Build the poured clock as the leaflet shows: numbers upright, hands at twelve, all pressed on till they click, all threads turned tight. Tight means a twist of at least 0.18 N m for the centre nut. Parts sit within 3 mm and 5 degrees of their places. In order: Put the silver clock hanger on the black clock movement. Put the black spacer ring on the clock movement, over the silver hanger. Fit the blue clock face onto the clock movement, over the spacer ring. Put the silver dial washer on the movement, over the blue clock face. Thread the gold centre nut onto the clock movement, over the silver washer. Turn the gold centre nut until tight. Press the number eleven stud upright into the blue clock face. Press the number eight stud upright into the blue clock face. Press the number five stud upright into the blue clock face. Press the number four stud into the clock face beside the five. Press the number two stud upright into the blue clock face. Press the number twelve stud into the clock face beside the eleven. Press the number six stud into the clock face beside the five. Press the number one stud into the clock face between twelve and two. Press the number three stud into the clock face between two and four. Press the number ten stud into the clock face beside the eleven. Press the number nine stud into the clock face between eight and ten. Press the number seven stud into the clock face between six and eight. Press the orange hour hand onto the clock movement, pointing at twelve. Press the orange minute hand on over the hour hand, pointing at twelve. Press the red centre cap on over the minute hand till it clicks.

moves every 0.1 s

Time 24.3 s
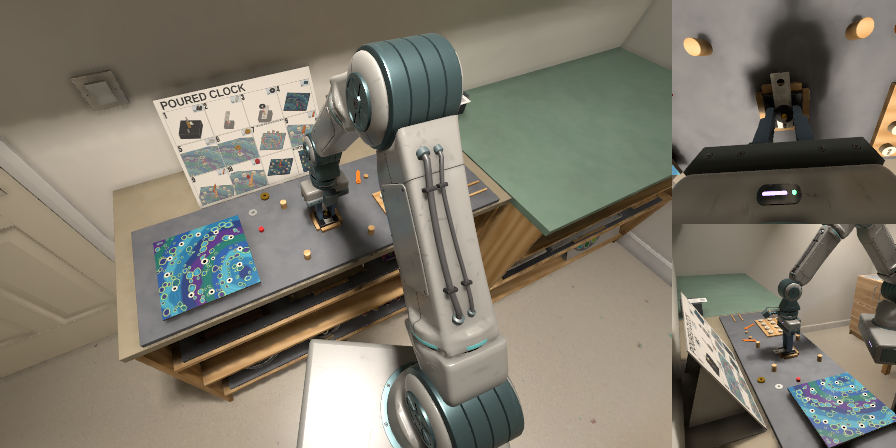C554 R497662379500600501591500541025e520541321

hold
hold
R500500500500500500510
hold
hold
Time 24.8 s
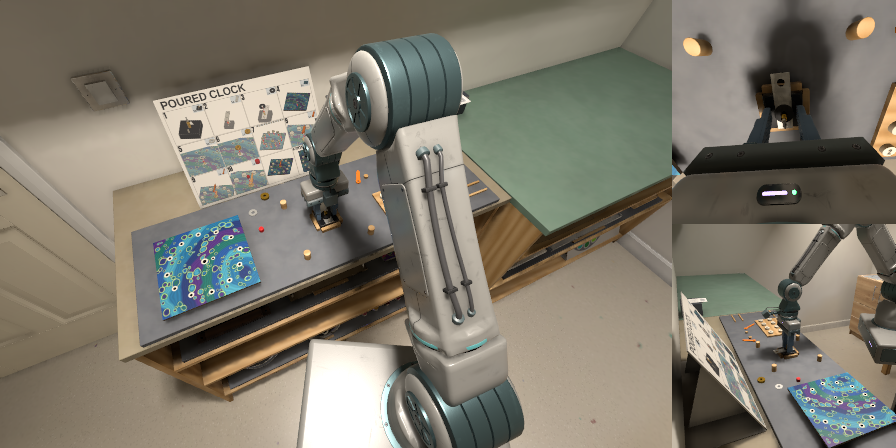C554 R497662379500600501591500541035e520541322

hold
R500492500
R500479500
R500469495499499497495
R499465485498497492500
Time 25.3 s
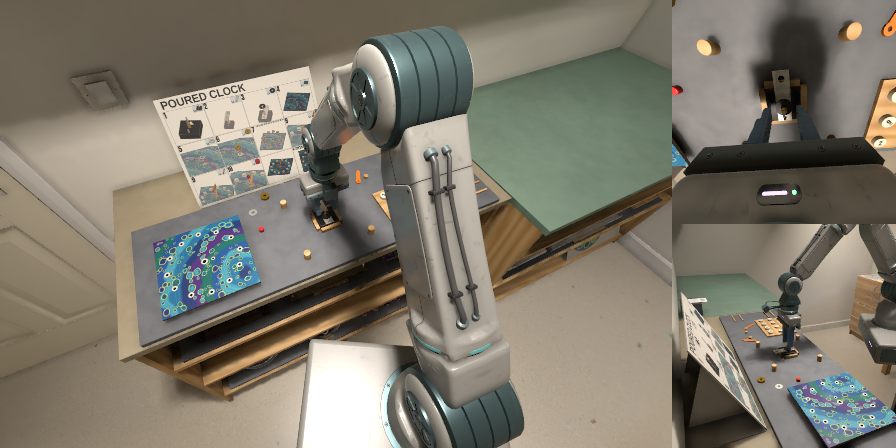C554 R497655378501600500591499541035e520538318

R497474470496493484487
R496489455495489476500
R498499450496486470500
R501498454499485468500
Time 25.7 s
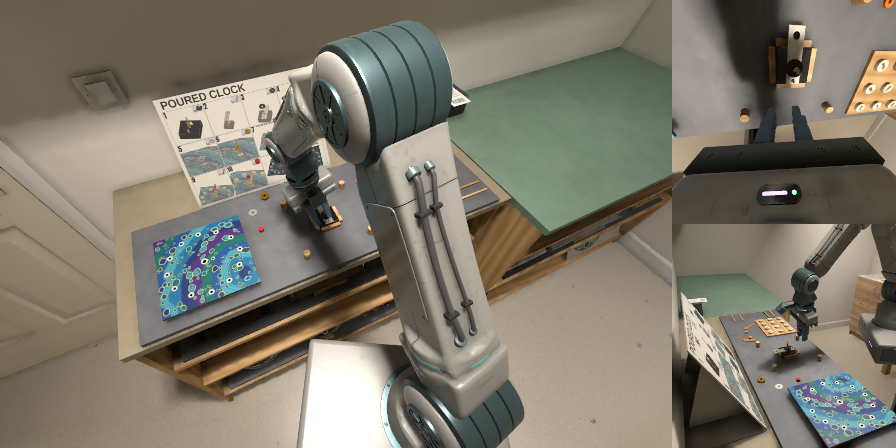C554 R496648365525597497583480551022e510534308

R503493463505483469500
R501491472510481471500
R496490480514480473500
R491490486517478477500
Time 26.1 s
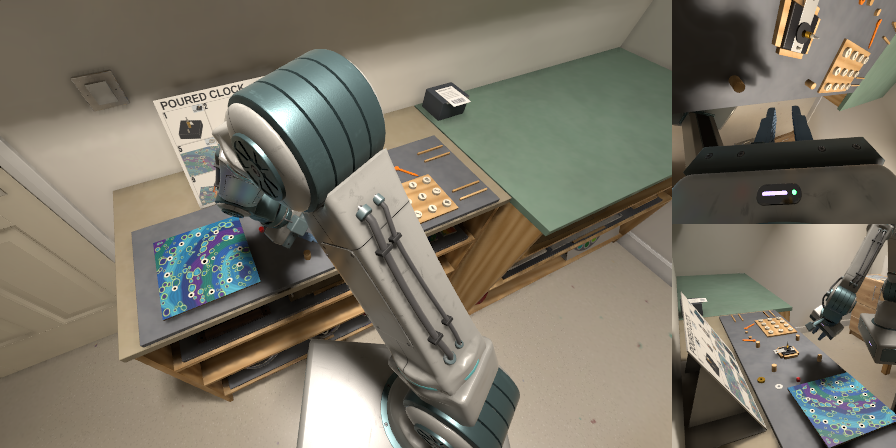C554 R495645350564574519548441565022e496536296

R485491489519476481500
R479493491520475485500
R471496491520474489500
R465499490520472492500e471514462
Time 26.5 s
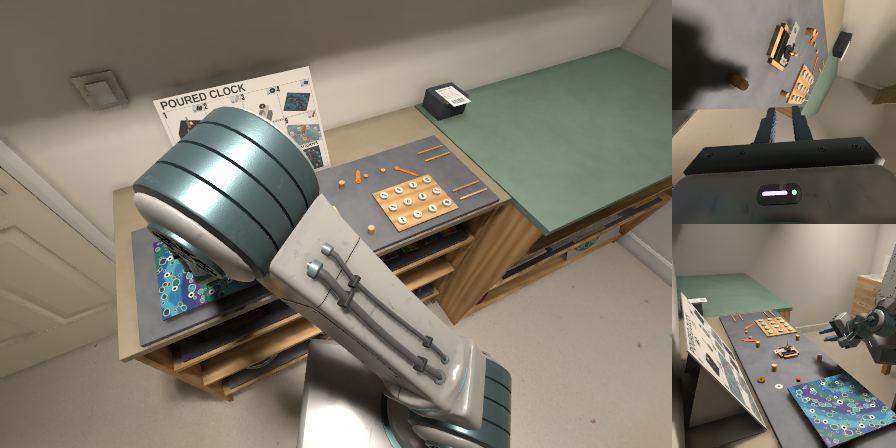C554 R487642346564548559511417555022e484539282

R460502487520471496500e471517461
R455506483518470499500e472520461
R452510479516469502500
R450514472514468504500
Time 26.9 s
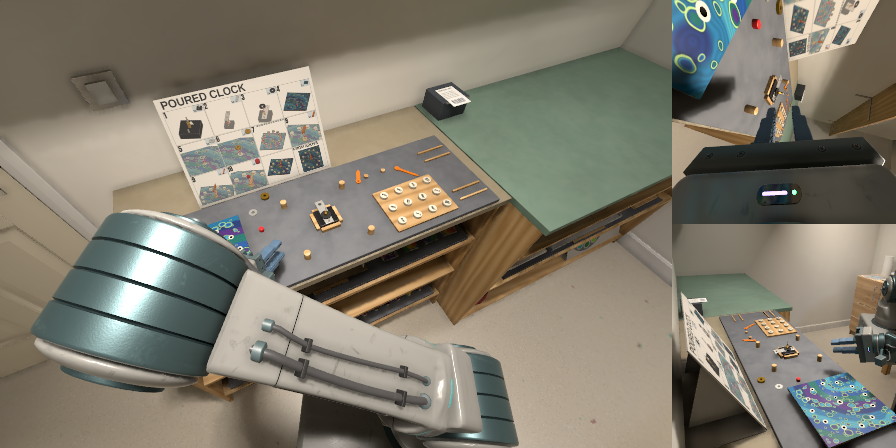C554 R469644339533526591490405531022e472547266

R450518465511468507500
R452520461508468508500
R457521460505471508500
R464520460503474507500
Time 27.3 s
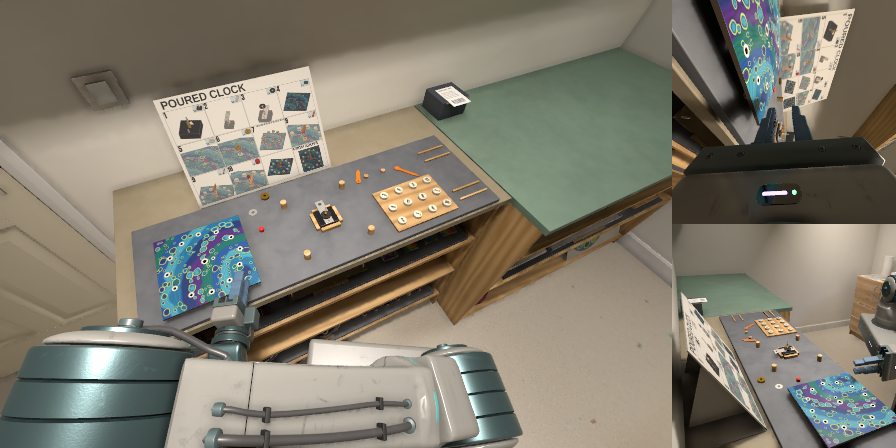C554 R449652324489515598490401513022e464558252

R471517465501478506500
R478514471500483505500
R485510480500488504500
R490506487500492503500
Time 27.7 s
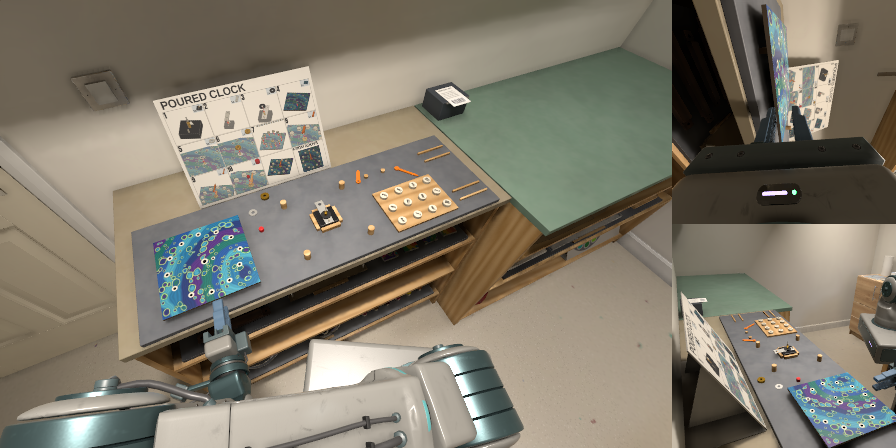C554 R439658312463511592495401510022e461565244

R495503493500495501500
hold
hold
hold
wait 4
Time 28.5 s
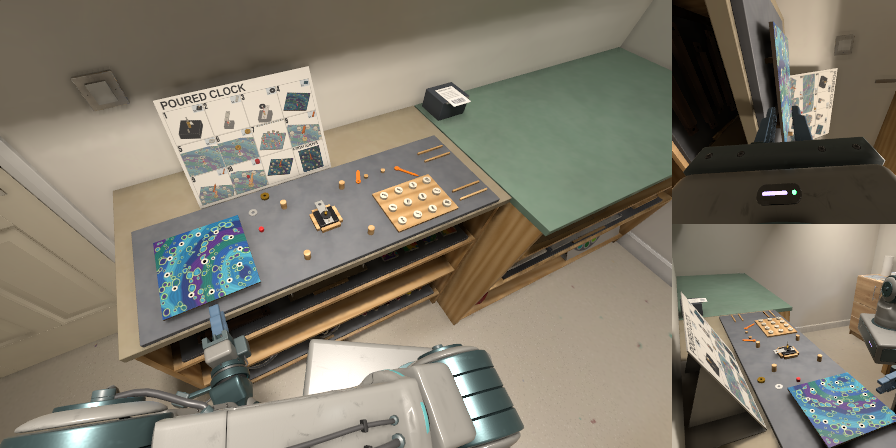C554 R437659310459511591495401510022e460566243

R496501509
R491503518
R489504525
R489503525e495508511
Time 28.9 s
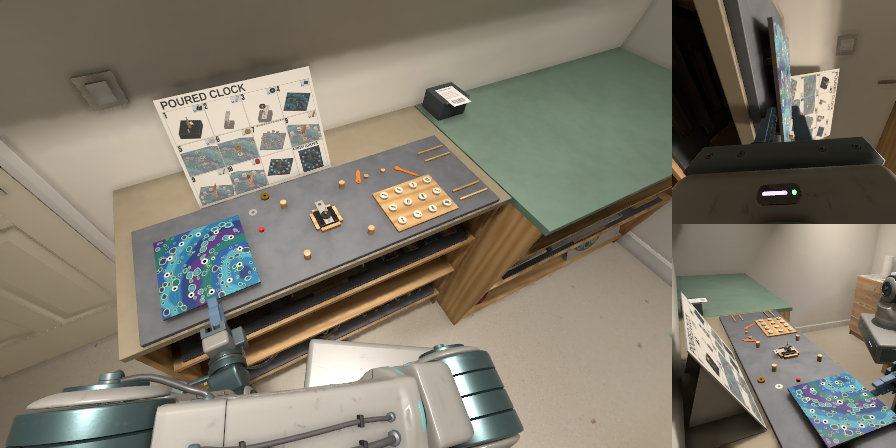C554 R435659315459511591495401510022e459568247

R490503522e496505510
R491502518
R495501512
R497500507501500501490
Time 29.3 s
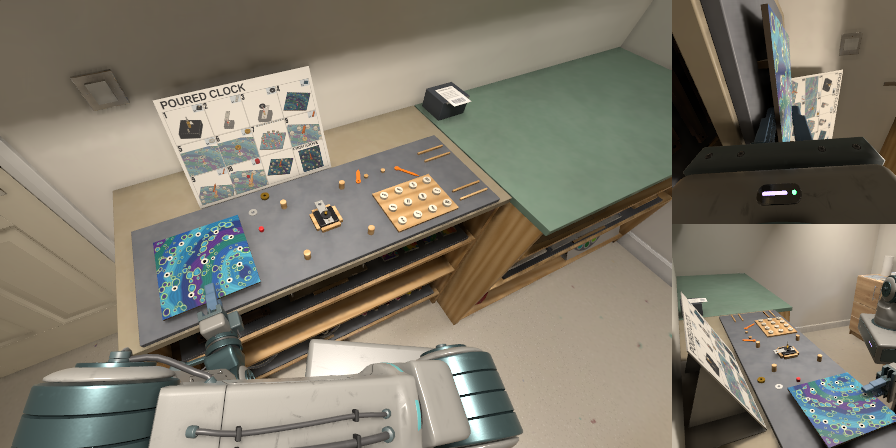C554 R431660324459511591495401510022e458569251

R499500503504500502500
R500500501506500503500
R500499500505500502500
hold
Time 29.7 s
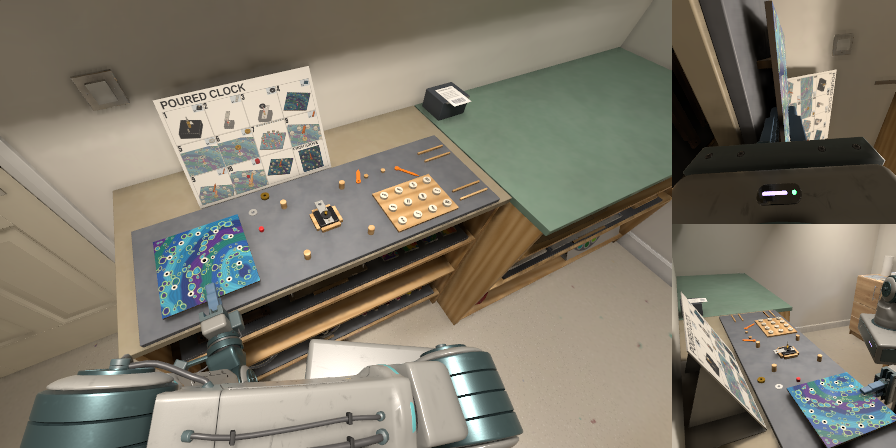C554 R431660325459504591498400504012e456573250

R500499500
R500500500500500500488
hold
hold
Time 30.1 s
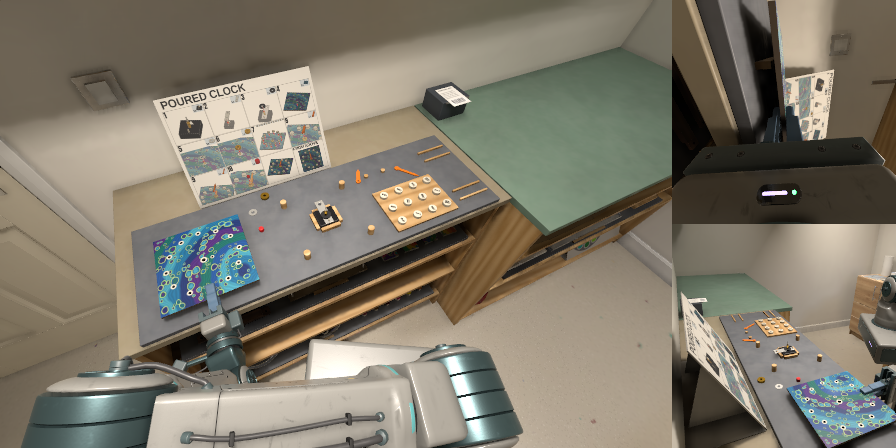C554 R430660325459503591499400503006e455574250

hold
hold
hold
R501489499500500500500
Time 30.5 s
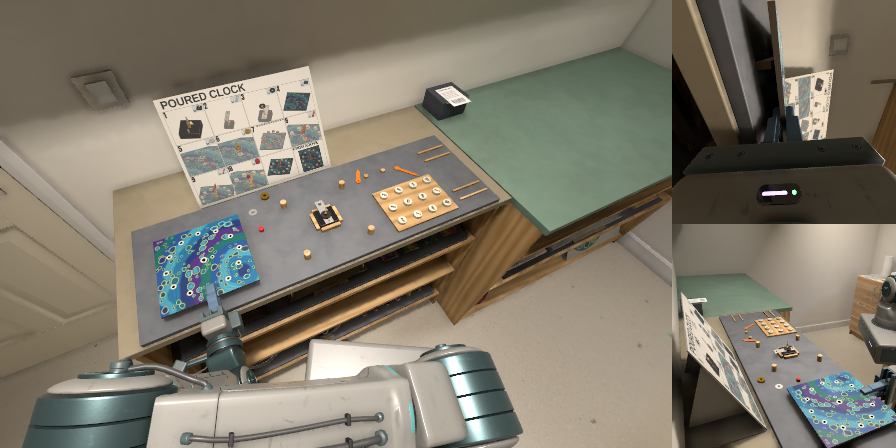C554 R430660325459502591499400502006e455574250

R503476500501501500500
R510464504502508501500
R517462509503517501500
R521471514503523501500
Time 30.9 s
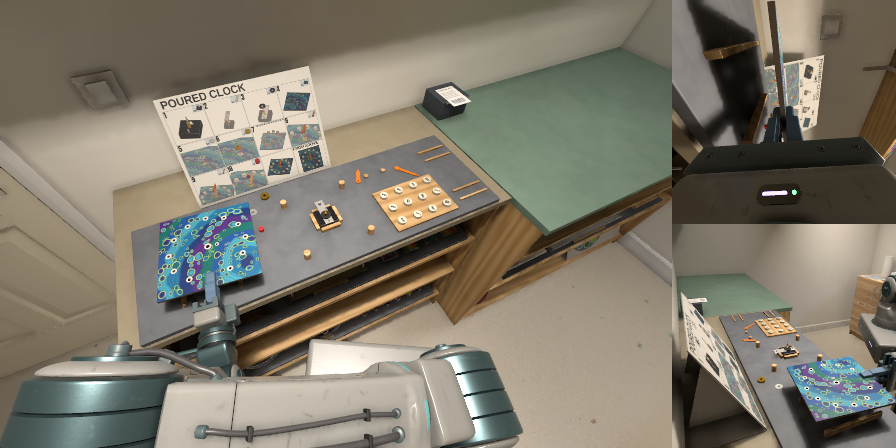C554 R435647327474501597499400501006e461563250

R524483518502525501500
R526493521502526500500e497502510
R526497522501527500500
R526499523501527500500
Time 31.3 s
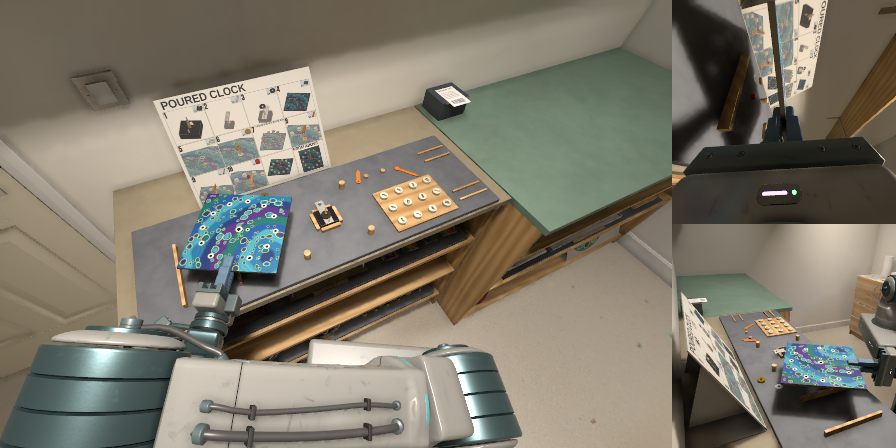C554 R445644334508501600500400501006e461562255

R526500525501527500500
R526499527500526501500
R526498529498526502500
R527498530496525503500
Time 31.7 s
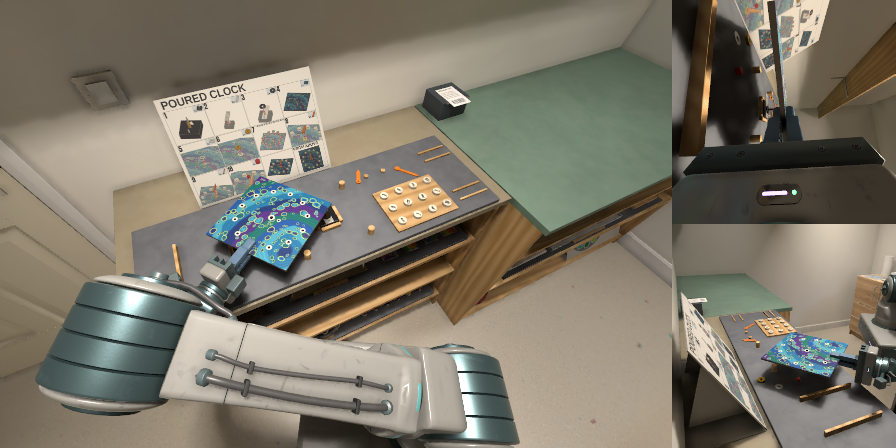C554 R457644346549504587503400503006e459565267

R528499532495525503500
R529500533496525503500
R530501534497525504500
R529501532497523504500
